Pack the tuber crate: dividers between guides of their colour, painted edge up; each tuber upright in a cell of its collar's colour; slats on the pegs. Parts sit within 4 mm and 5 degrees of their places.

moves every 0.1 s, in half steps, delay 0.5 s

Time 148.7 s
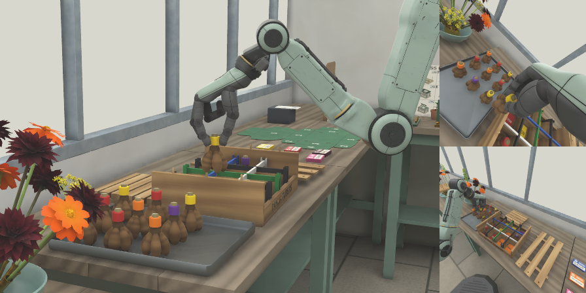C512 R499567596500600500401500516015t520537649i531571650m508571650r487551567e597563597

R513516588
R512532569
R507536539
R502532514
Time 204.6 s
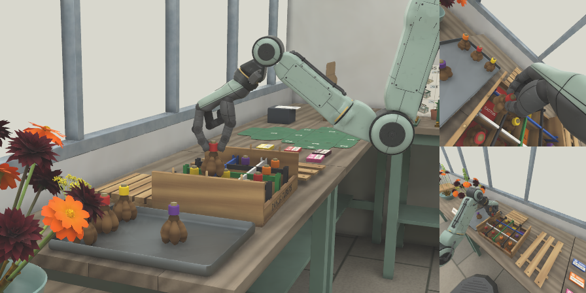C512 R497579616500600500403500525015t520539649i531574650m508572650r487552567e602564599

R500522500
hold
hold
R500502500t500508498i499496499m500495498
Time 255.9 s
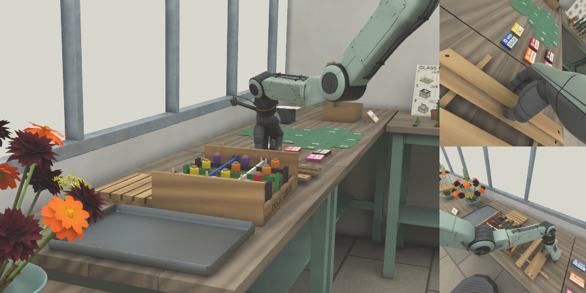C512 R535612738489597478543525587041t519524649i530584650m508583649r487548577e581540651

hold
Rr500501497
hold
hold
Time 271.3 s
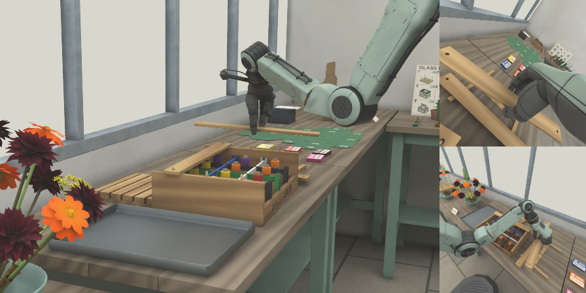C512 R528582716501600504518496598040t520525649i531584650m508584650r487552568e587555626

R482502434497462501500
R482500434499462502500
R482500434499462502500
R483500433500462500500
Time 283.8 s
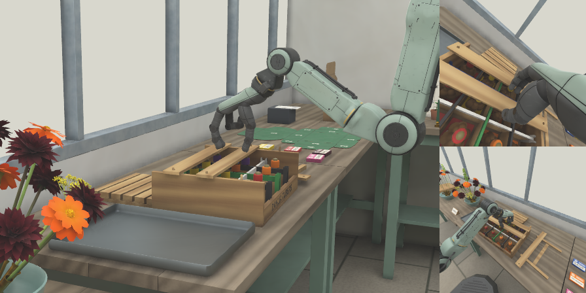C512 R510582654497600504413496549054t520519648i531592650m508593650r487549578e607564603

R510500550502538501500
R510500550500538500500
R510500550500536500500
R510500550502536501500
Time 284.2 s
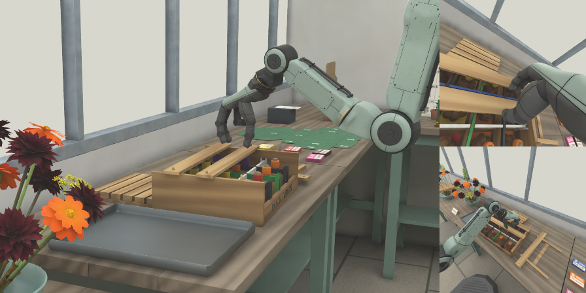C512 R513581666498600504430496571054t520519648i531592650m508593650r487548580e603563606

R512498551502538501500
R513500549500538500500
R512500551500536500500
R510500550500536500500
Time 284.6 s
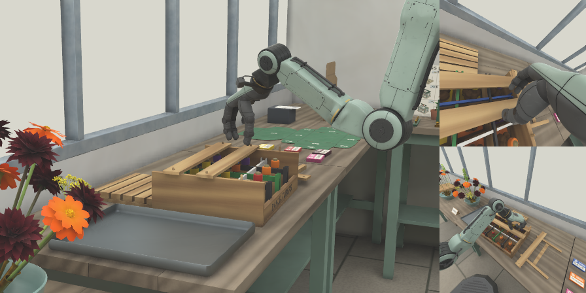C512 R515581677499600504454496589054t520519648i531592650m508593650r487548580e599562609

R510498550500538500500
R510498550502538501500
R512500551503536499500
R512500551501536498500
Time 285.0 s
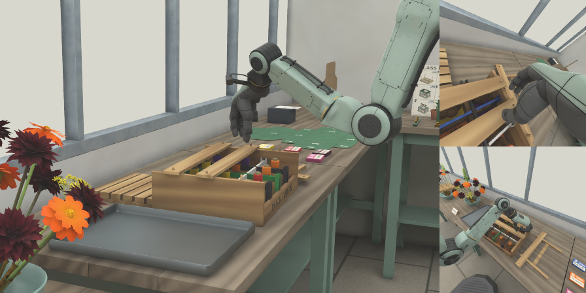C512 R518582688500600504481496598054t520519648i531592650m508593650r487548580e593560614

R512504551500538500500
R511512548500536500500
R509534543500532500500
R507552535502526501500
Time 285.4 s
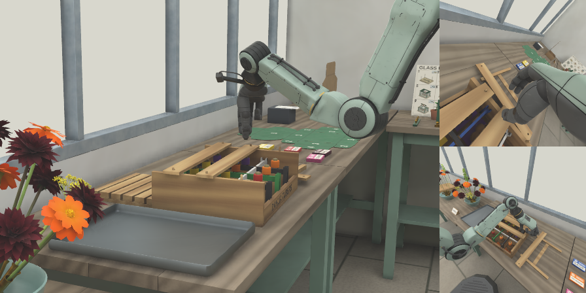C512 R520582699500600504509496600054t520519648i531592650m508593650r487548580e586556620

R505552521502514501500
R502540505500506500500
R500520500
hold
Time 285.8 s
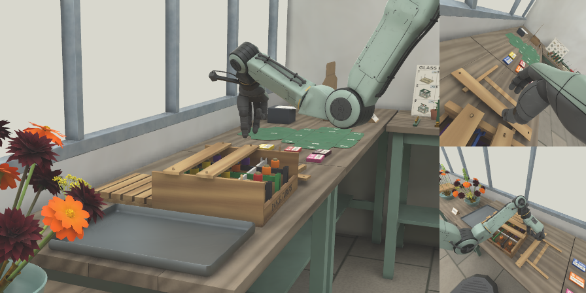C512 R523584710501600503536497593054t520519648i531592650m508593650r487548580e579551628

R500500500
hold
R500504500
R499518497
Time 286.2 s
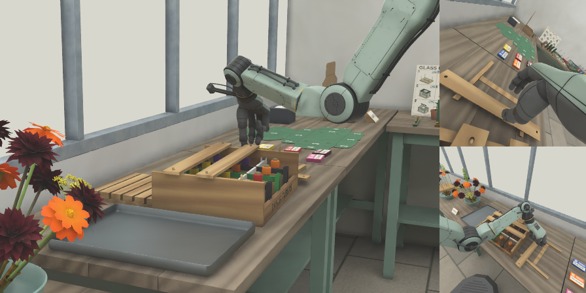C512 R524594714502600503546497589054t520519648i531592650m508593650r487548580e579550629

R499538497
R499558497500498500500
R498568499
R498560499
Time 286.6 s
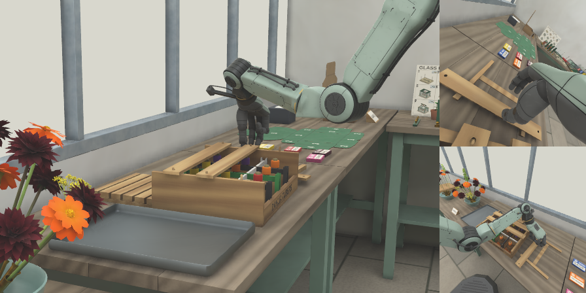C512 R524594714502600503545496589054t520519648i531592650m508593650r487548580e579551629

R500544500502500501500
R500530500
R501522498
R500510500
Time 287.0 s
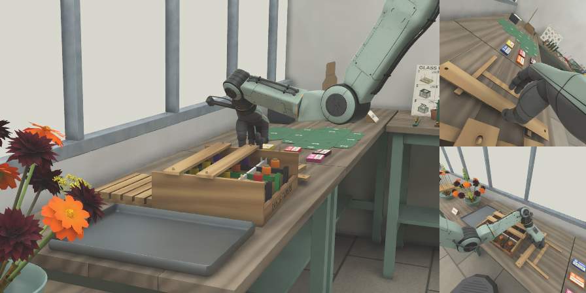C512 R523606714502600503545497589054t520519648i531592650m508593650r487548580e579551629

hold
hold
hold
R501500498t500503500i500496500m500496499
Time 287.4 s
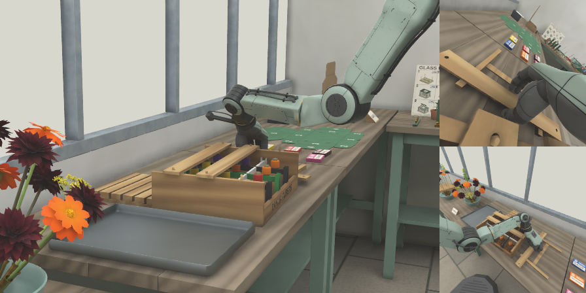C512 R523613714502600504545496589054t520519648i531592650m508593650r487548580e579551628

R500502500t500505500i500495500m500494499
Ri500495500m500495500
R500500500t499504500i500495500m500496500
Rt499504500i500495500m500496500
Ri500495500m500495500
Rt500499500i500499500m499500500
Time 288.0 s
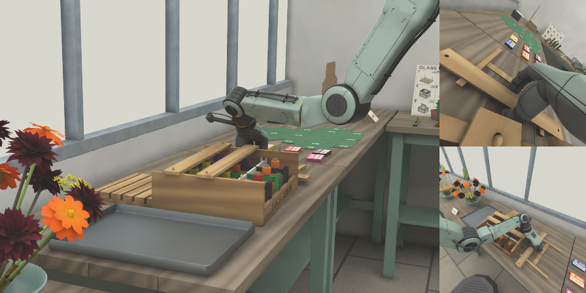C512 R523614714501600504545496589051t520521649i531590650m508591650r487548580e579551628

Rt501504499i499498499m500499499r500500499
Rt501509499i499497499m500498499r500500497
Rt501511498i499496499m500496499r500500496
Rr500500496
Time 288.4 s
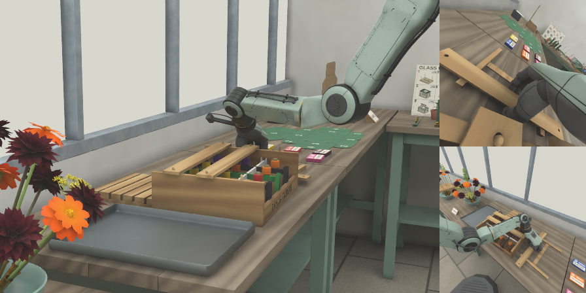C512 R523614714501600504545496589042t519524649i531585650m508585650r487548580e579551628

Rt501510498i500494499m500495499r500500497
R500496500r500500497
R500492500r500500497
R500484500r500501497
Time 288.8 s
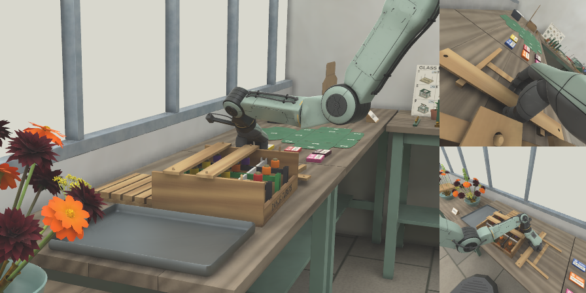C512 R523614714502600504545496589040t520525648i530584650m508585649r487548577e579551628

R500476500r500501497
R500464500
R500450500i499495499r500501497
R500426500
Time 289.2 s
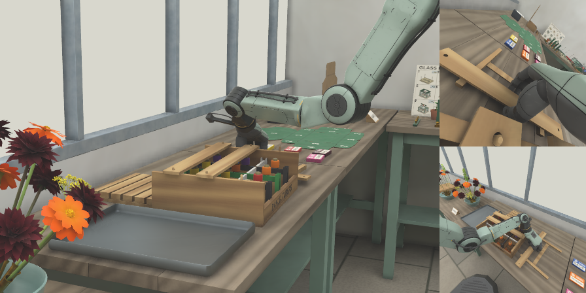C512 R523614714501600504545496589040t520526648i531584650m508584650r487548573e579551628

R499404497
R502400488500492500500r500502499
R502410474498484499500
R503442459499474497500
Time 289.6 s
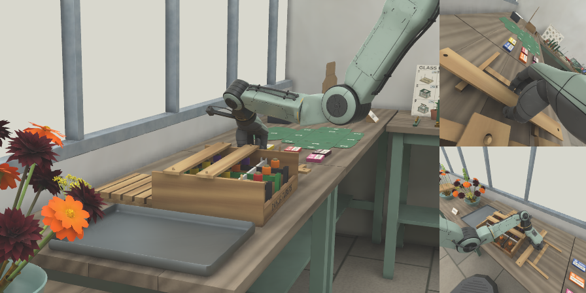C512 R523606714501600504545496589040t520525648i531584650m508584650r487550569e580551628

R504476448501466498500
R508496441500462500500
R506500440500462500500
R505502442498462499500
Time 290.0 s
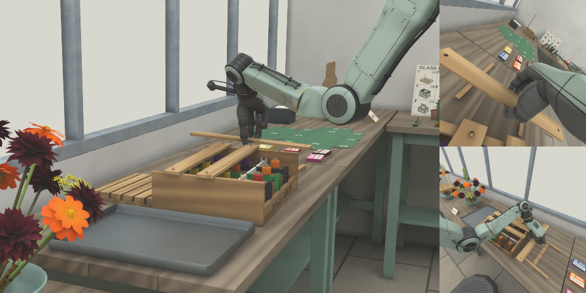C512 R524585711501600504539496592040t520526648i531584650m508584650r487552567e580552627

R505502442498462499500
R505500442500462500500
R505500442499462502500
R505502442499462502500
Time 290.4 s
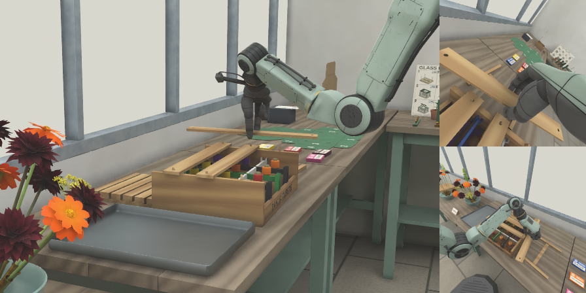C512 R525582699500600505513495599040t520526648i531584650m508584650r487552567e589558618

R505502442498462499500
R505500442498462499500
R505500442500462500500
R505502442500462500500
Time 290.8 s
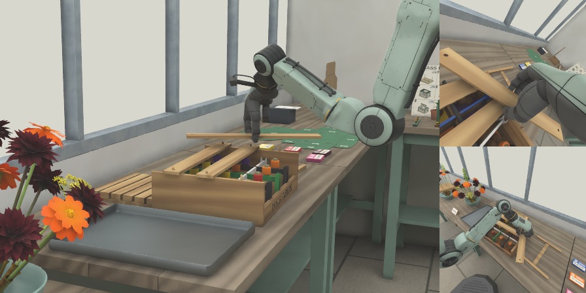C512 R525582686499600505484495599040t520526648i531584650m508584650r487552567e600562610

R507502443497462501500
R507500443497462501500
R505500442500464500500
R504502444500464500500
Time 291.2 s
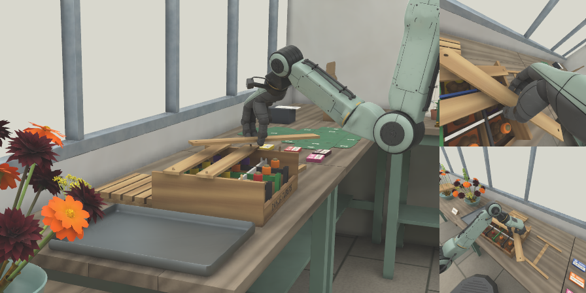C512 R526583673498600505456495590040t520526648i531584650m508584650r487552567e609564603

R505502442498462499500
R505500442497462501500
R504500444497462501500
R505500446498464499500
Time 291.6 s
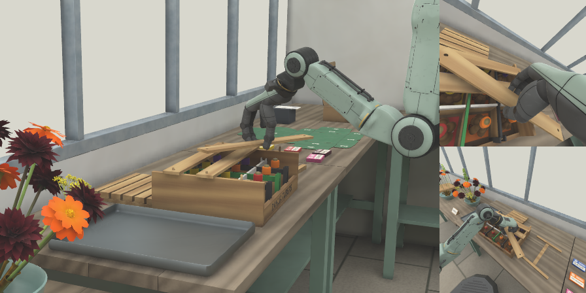C512 R528583661497600504432495573040t520526648i531584650m508584650r487552567e618565597

R504500453500468500500
R505502464497476501500
R503502477497486501500
R501500489498492499500
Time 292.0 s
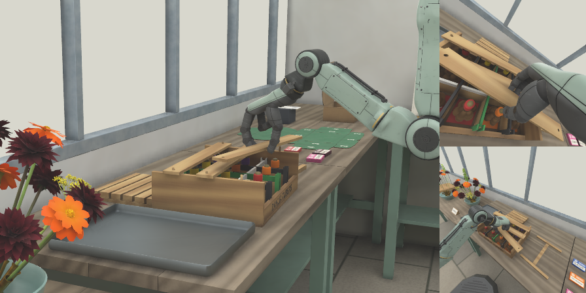C512 R529583648496600503414495551040t520526648i531584650m508584650r487552567e624565593

hold
hold
R497510501499502502500
R496518503501504503500
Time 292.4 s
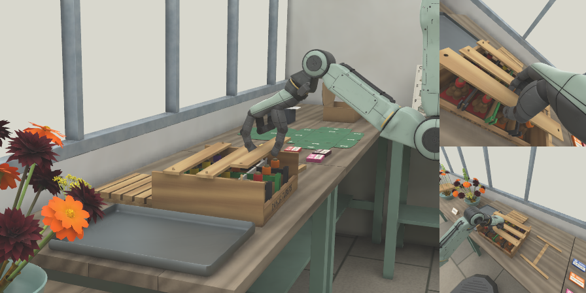C512 R529583639496600502406495534040t520526648i531584650m508584650r487552567e627565591

R497518501
R499512502
R499508502
R500508500
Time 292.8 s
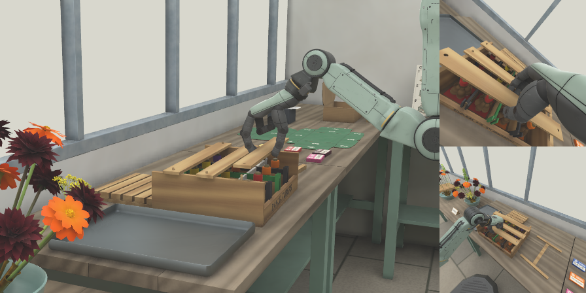C512 R529584639496600501406495533040t520526648i531584650m508584650r487552567e627565591

R501506498
R500504500
hold
hold
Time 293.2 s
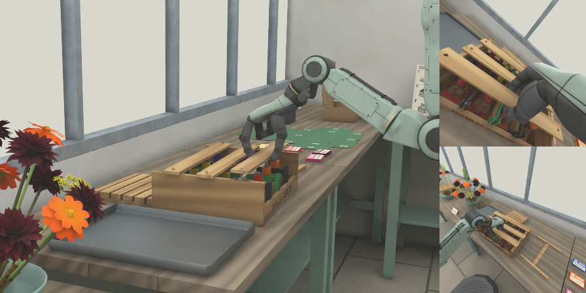C512 R529587640495600502406495534040t520526648i531584650m508584650r487552567e628565590

hold
R500504500
R500510500501500498500
R502512501
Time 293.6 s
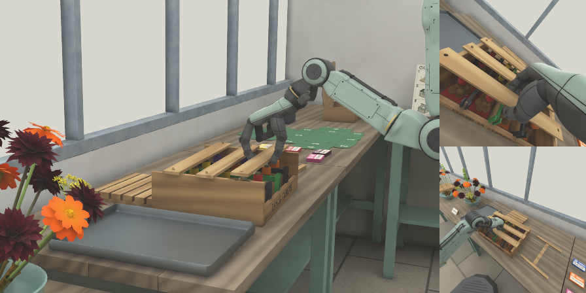C512 R529588639495600502406495534040t520526648i531584650m508584650r487552567e629565590

R500510500
R500508500
R500506500
hold
hold
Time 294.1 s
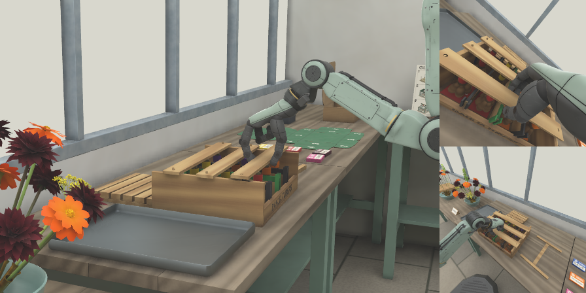C512 R529590640496600502406495534040t520526648i531584650m508584650r487552567e629564590

R502502501t500507499i500496499m499496499
Rt500502500i500499500m500499500
Rt500499500i500501500m500501500
R500502500
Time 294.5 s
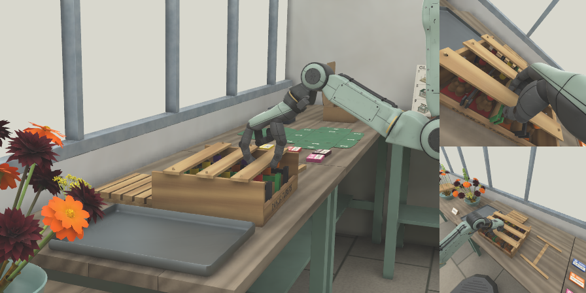C512 R529591640496600502406495534040t520526648i531584650m508584650r487552567e629564589

Rt500499500i500501500m500501500
Rt500499500m500501500
R500496500t500497500i500503500m500503500
R500490500t500493500i500508500m500507500r500498503
R500474500t500491500i500510500m500510500r500497507
R500458500t500490500i500511500m500511500r500497508
R500434500t500489500i500511500m500511500r500499507
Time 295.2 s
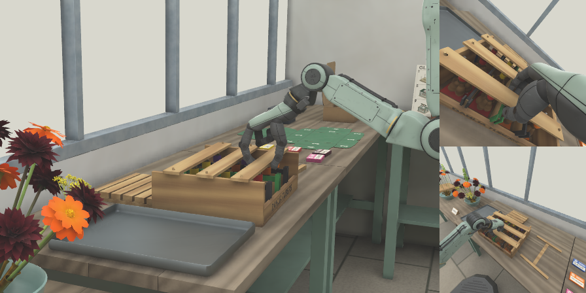C512 R529591640496600502406495534044t520524648i531586650m508586650r487552567e630564589

R500418500t500489500i500511500m500511500r500500505
R500416500t500489500i500511500m500511500
R500426500t500489500i500511500m500511500r500500502
R498444499t500489500i500510500m500511500
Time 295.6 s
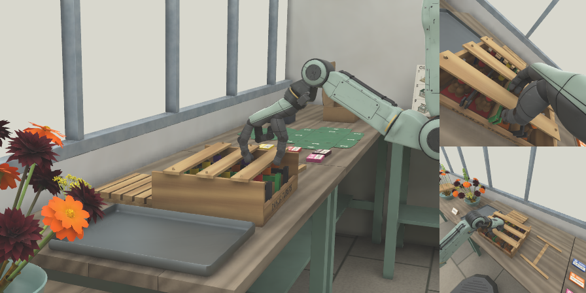C512 R529586640496600502406495534064t519514648i531597650m508597650r487549574e628565590

R498462499t500490500i500510500m500510500
R500480500t500491499i499506500m500510500
Ri499503500m500507500
Ri500504499
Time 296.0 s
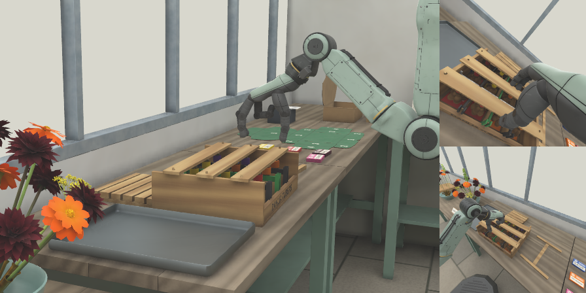C512 R529569640496600503406495534093t519500649i531612650m508611650r487549579e619565596

hold
hold
hold
hold
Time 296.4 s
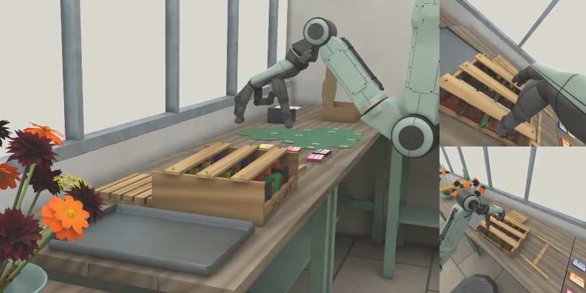C512 R529564639496600502406495534115t519488648i530622650m509624650r487549579e615565598

hold
hold
hold
hold
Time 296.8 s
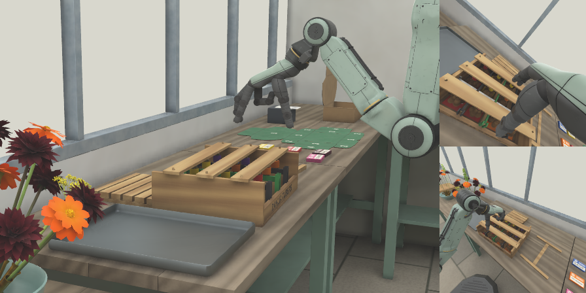C512 R529564639496600502406495534115t519487648i531625649m509625650r487549579e615565598

hold
hold
hold
hold
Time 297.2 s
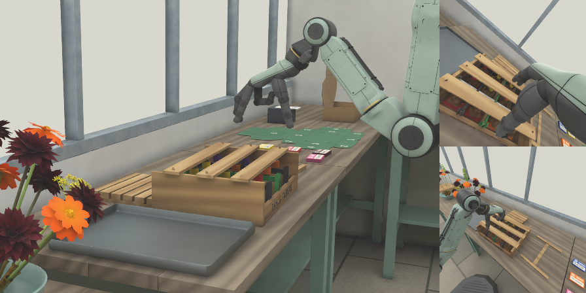C512 R529564639496600502406495534115t519487648i531625649m509625650r487549579e615565598

done
